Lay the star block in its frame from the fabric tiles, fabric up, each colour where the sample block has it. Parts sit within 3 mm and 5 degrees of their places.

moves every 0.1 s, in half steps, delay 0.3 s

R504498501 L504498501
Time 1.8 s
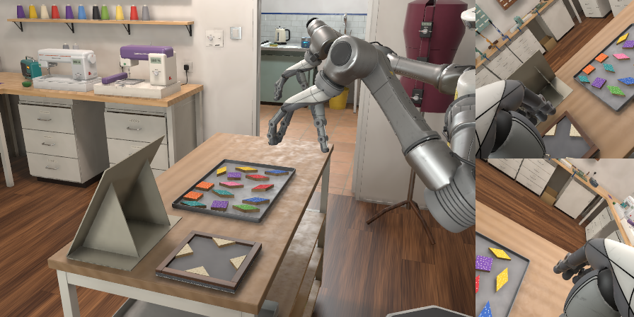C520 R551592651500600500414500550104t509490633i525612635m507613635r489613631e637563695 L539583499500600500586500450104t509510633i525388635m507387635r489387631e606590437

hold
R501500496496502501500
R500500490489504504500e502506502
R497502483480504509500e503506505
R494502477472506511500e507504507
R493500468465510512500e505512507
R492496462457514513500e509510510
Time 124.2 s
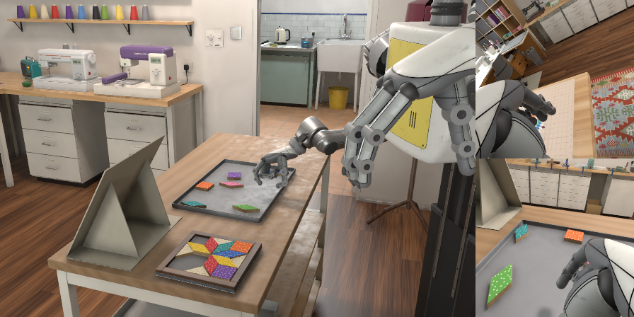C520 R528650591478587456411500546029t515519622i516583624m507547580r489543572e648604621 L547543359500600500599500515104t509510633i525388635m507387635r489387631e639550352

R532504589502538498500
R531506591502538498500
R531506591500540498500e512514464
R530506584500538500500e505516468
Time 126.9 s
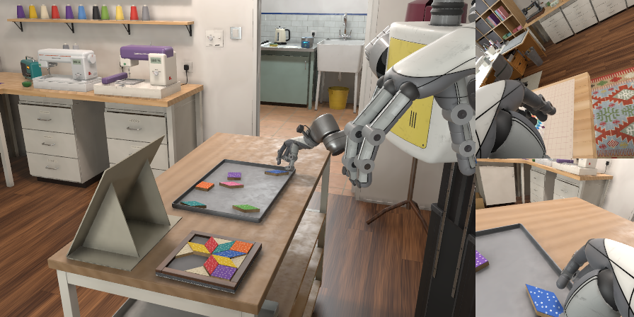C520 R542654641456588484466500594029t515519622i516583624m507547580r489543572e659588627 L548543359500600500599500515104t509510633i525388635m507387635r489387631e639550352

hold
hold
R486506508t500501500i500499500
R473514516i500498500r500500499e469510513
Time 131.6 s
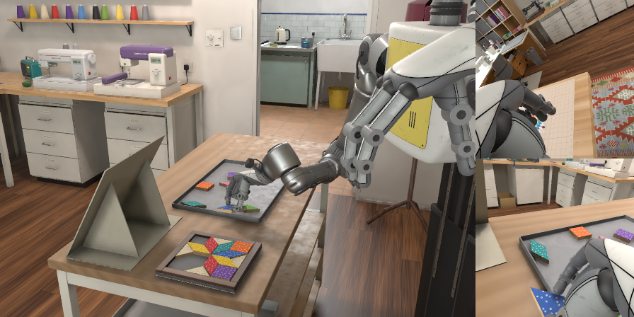C520 R495651548457588482461500592015t516528622i518572624m507547573r489545565e585630594 L547543358500600500599500515104t509510633i525388635m507387635r489387631e639550352

R456498403500498500500t500504499i501496499e441494417
R458498403498496500500t500504499e445488418
R459500408t500505499i501495498m500500499r500501499e451484421
R463502419t500505499m500501498r500501498e458482428
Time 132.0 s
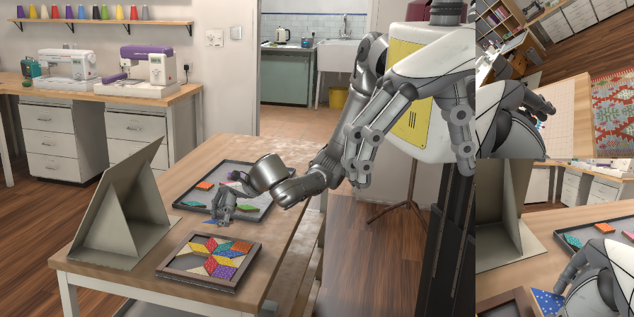C520 R485651526457588481460500592015t516528622i518572624m507547573r489545565e572631576 L547543358500600500599500515104t509510633i525388635m507387635r489387631e639550352

R469502432500498502500t500505499m500501498e466482439
R479506448r500500498e476486453
R486508465t500506498m500500499e483490469
R494506485
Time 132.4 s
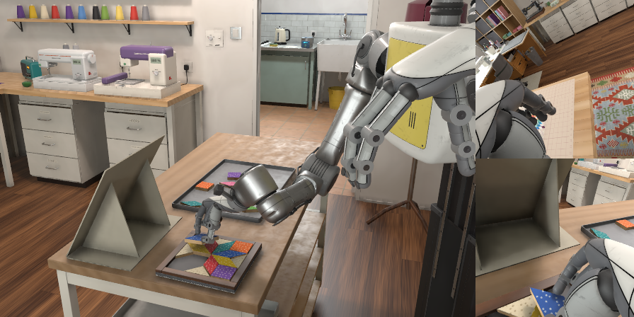C520 R476652506458589481459500591015t516528622i518572624m507548572r489545564e561628558 L547543358500600500599500515104t509510633i525388635m507387635r489387631e639550352

R498500498t500505499
Rt500503499i500497499m500500501r500500501
Rt500503499r500500502
Rt500503499m500499502
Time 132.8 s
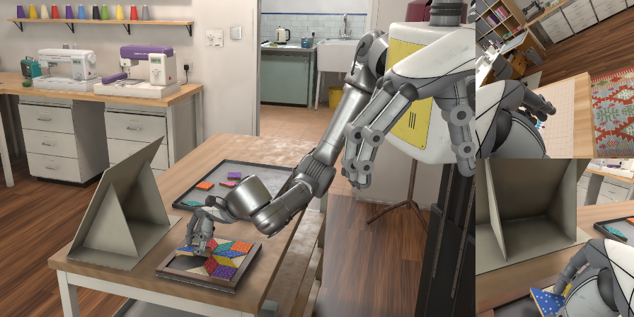C520 R472653497457588481458500591015t516528622i518572624m507548570r489545562e557626551 L547543358500600500599500515104t509510633i525388635m507387635r489387631e639550352

Rr500499502
R502496502
hold
hold
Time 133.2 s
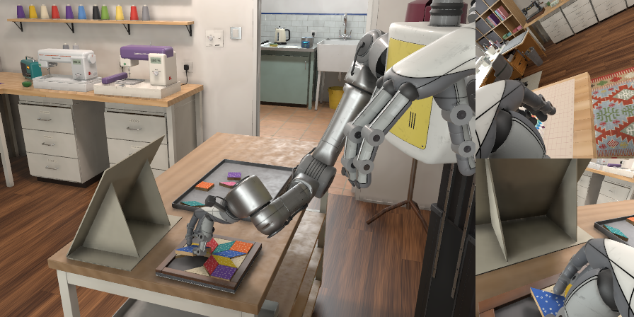C520 R472653497457588480458500591015t516528622i518572624m507547572r489545564e557626551 L547543358500600500599500515104t509510633i525388635m507387635r489387631e639550352

hold
R502500502500502502500
R500504500499504508500
R500506498498504510500
R502506500
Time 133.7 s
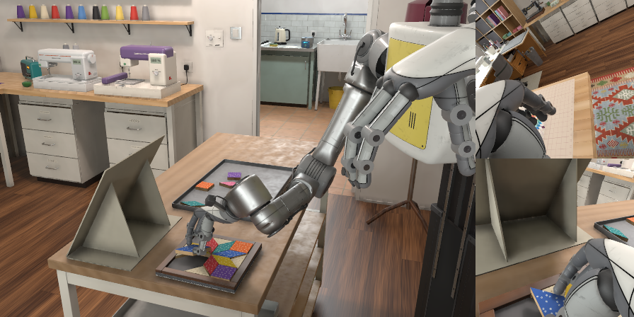C520 R472653497457588480458500591015t516528622i518572624m507547572r489544565e557626551 L547543358500600500599500515104t509510633i525388635m507387635r489387631e639550352

R504506503
R504506503
R504504503
R504504503
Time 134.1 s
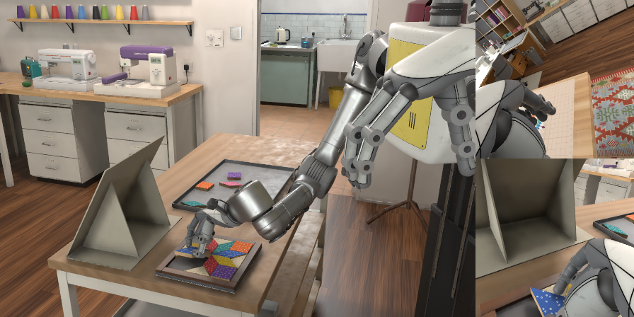C520 R472654497453586481460499592015t516528622i518572624m507547572r489544565e558627551 L547543358500600500599500515104t509510633i525388635m507387635r489387631e639550352

R504504503
R501504504
R499506504
R502506502
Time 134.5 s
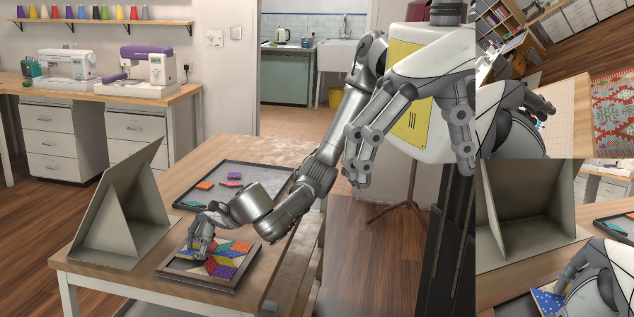C520 R472656497453586481460499592015t516528622i518572624m507547572r489544565e559627551 L547543358500600500599500515104t509510633i525388635m507387635r489387631e639550352

R502502502
R502500502
hold
hold
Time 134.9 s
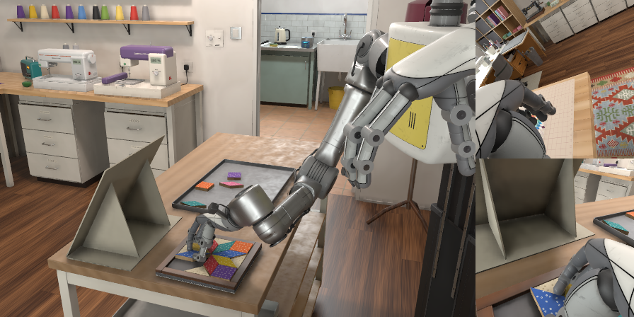C520 R472657497453586481460499592015t516528622i518572624m507547572r489544565e559627551 L547543358500600500599500515104t509510633i525388635m507387635r489387631e639550352

hold
Rt500502500i500498500
Rt500499500i500499500
Ri500501500
Rt500499500
Rt500498500i500504500m500500501r500500501
Rt499495500i499506500m500500504r500499503
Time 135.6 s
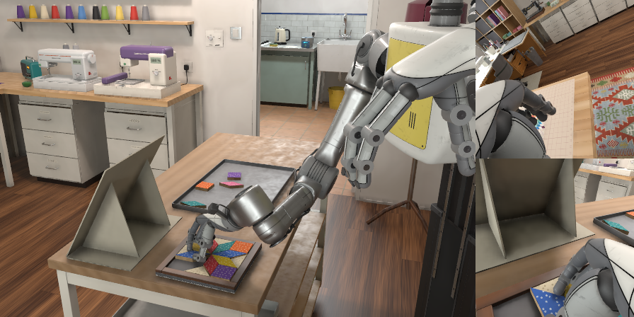C520 R472657497453586481460499592015t516528622i518572624m507547572r489544565e559627551 L547543358500600500599500515104t509510633i525388635m507387635r489387631e639550352

Rt499494500i499507500m500500506r500499505
Rm500500505
Rm500500503r500500503
Rm500500502
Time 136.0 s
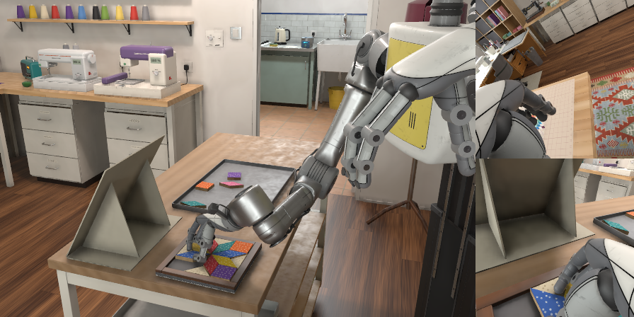C520 R472657497453586481460499592020t516525622i517575624m507547574r489544566e559627551 L547543358500600500599500515104t509510633i525388635m507387635r489387631e639550352

R502490502
R502480502
R506474515500502500500
R510472538500506500500
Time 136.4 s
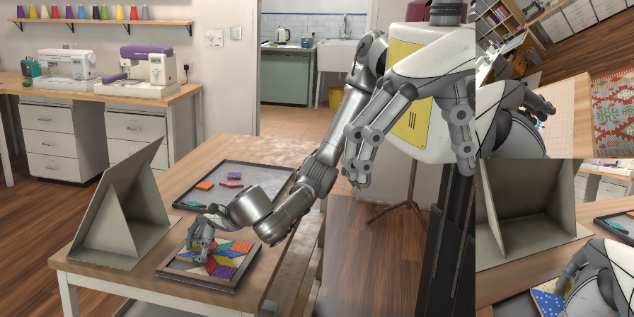C520 R472657497453586481460499592026t515521622i517580624m507547579r489543571e559627551 L547543358500600500599500515104t509510633i525388635m507387635r489387631e639550352

R516478564500508500500e509508540
R520486585500508500500e517510558
R524494599500508498500e528512564
R525498606500510498500e533512567
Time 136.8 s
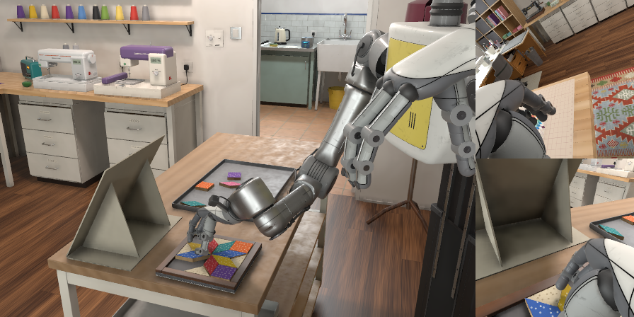C520 R473653501453586482462499592026t515521622i517580624m507547580r489543571e560628553 L547543358500600500599500514104t509510633i525388635m507387635r489387631e639550352

R524498608500512500500e535510567
R526498608500510500500e537506567
R526500608500510498500e537504567
R526500608502510498500e538500565
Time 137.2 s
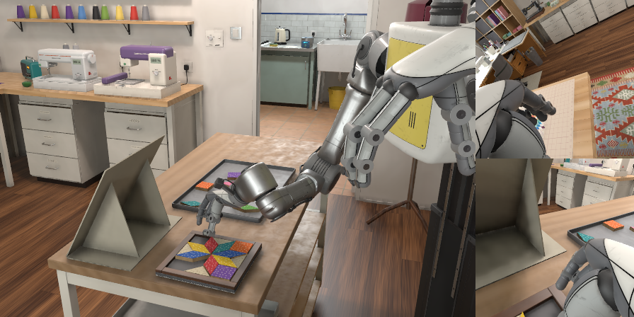C520 R478651521452586484468499595026t515521622i517580624m507547580r489543571e566630568 L547543359500600500599500514104t509510633i525388635m507387635r489387631e639550352

R524500610502512498500e540496564
R524500608500512500500e542492562
R526500608500510500500e542490562
R526498608502510498500e542488562
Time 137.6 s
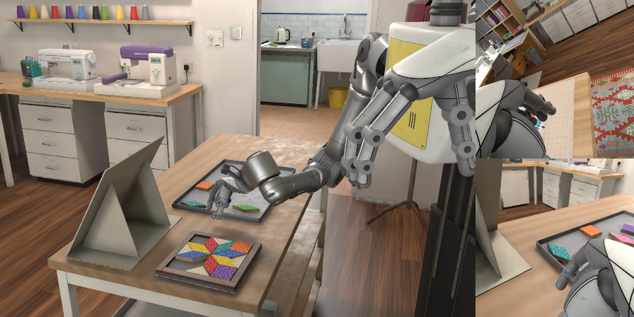C520 R483651544452587488475500597026t515521622i517580624m507547580r489543571e575631583 L547543358500600500599500515104t509510633i525388635m507387635r489387631e639550352

R526498608500510498500e543486560
R526500610500512500500e545482558
R526500608500512500500e543478556
R526498608502510498500e544476554
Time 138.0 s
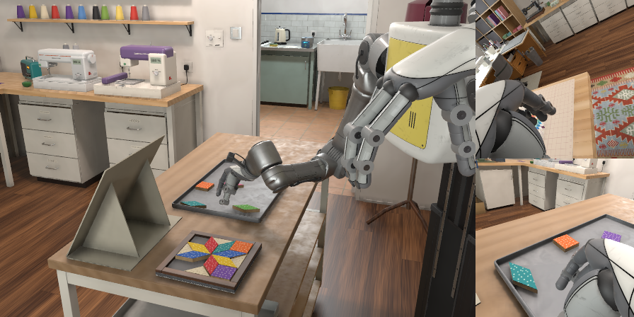C520 R488651568452587491482500598026t515521622i517580624m507547580r489543571e584629597 L547543359500600500599500515104t509510633i525388635m507387635r489387631e639550352

R526500608502510498500e544474552
R526500608500510498500e542472550
R526500608500510500500e543472546
R527502606500510500500e542472542
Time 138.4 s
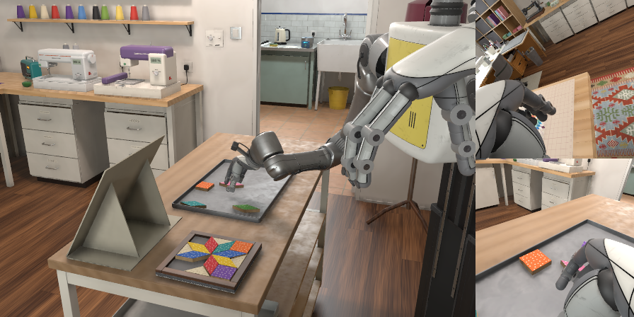C520 R493651591452588495490500599026t515521622i517580624m507547580r489543571e594624610 L547543359500600500599500514104t509510633i525388635m507387635r489387631e639550352

R524502597500510500500e534472536
R522502587500510500500e528474529
R516506570502508498500
R514510551502506498500
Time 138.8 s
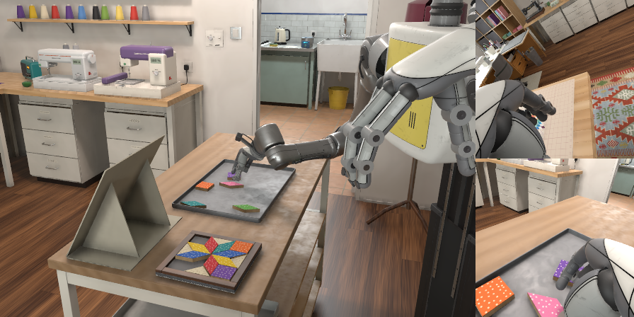C520 R498651615453588498497501600026t515521622i517580624m507547580r489543571e604618621 L547543359500600500599500514104t509510633i525388635m507387635r489387631e639550352

R509510532
hold
hold
R502498500
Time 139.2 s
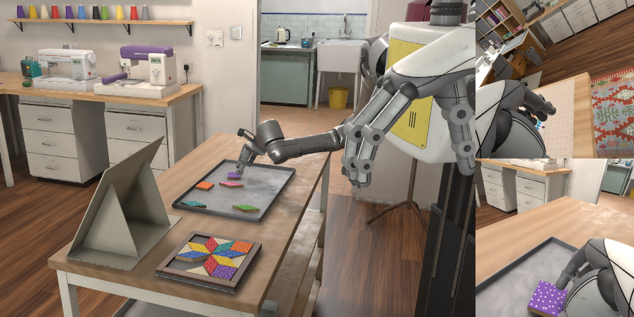C520 R501653630453588501503500600026t515521622i517580624m507547580r489543571e609614626 L547543359500600500599500515104t509510633i525388635m507387635r489387631e639550352

hold
R495504507t500497501i500503501
R484512520t499495503i500505503
R480518523
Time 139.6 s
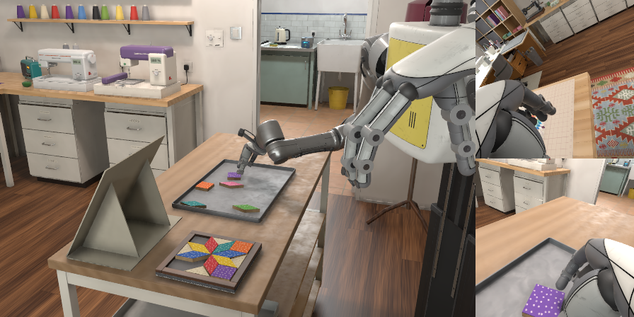C520 R502653632453588502503500600026t515521622i517580624m507547580r489543571e610614626 L547543359500600500599500515104t509510633i525388635m507387635r489387631e639550352

R485522518i500502501e487498504
R494520511
R499516506
R502510500
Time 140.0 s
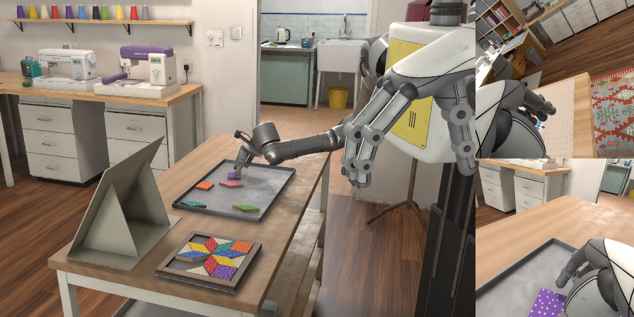C520 R498656635453588502503500600033t514516625i517585627m507547580r489543571e607614626 L547543359500600500599500515104t509510633i525388635m507387635r489387631e639550352

R502504500
hold
hold
Rt501502498i500499498
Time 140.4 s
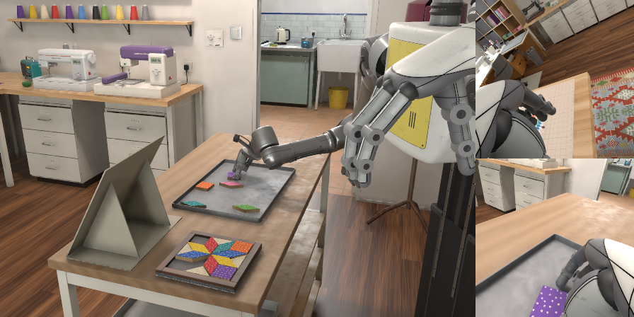C520 R498660636453588502503500600034t514516625i517585626m507547580r489543571e607614626 L547543359500600500599500515104t509510633i525388635m507387635r489387631e639550352

Rt501505497i500495497
hold
Ri500496499
Ri500495500
Rt500501500
Rt500499501i500499500
